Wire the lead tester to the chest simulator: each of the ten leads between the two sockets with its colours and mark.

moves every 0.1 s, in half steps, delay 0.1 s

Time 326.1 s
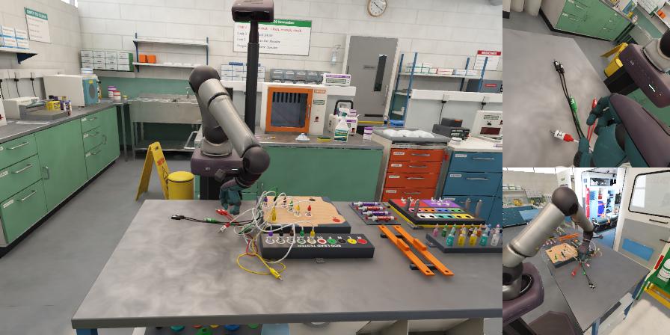C517 R488605477500600501444500583011t517528606i517566608m507543574r490540566l479539560e462503513

R494518496500502498500
R490538492502504496500
R488556490502508494500
R490558492502508494500e480548468
R492550496502508494500e476546472
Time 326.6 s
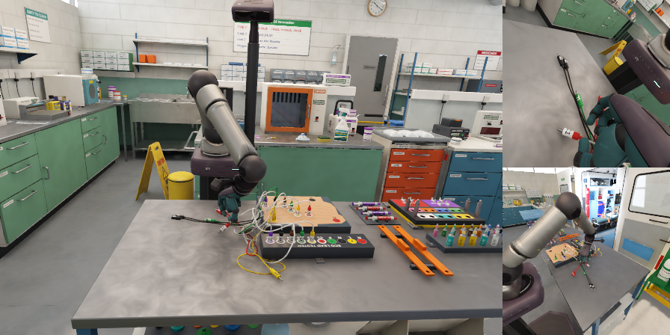C517 R487612476502600502447500585011t517528606i517566608m507543574r490540566l479539560e461507510

R494538498e478540478
R496522500e486526486
Re494514492
hold
hold
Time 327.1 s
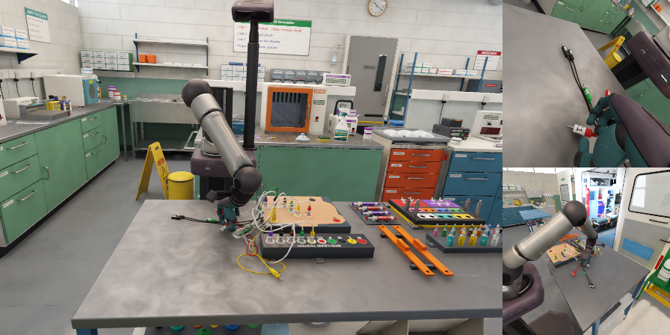C517 R486619475504600502449500586011t517528606i517566608m507543574r490540566l479539560e457514506

Rt500505500i501495500
hold
Ri501495500
Ri500495500
Ri500495500
Rt500501500i500495500
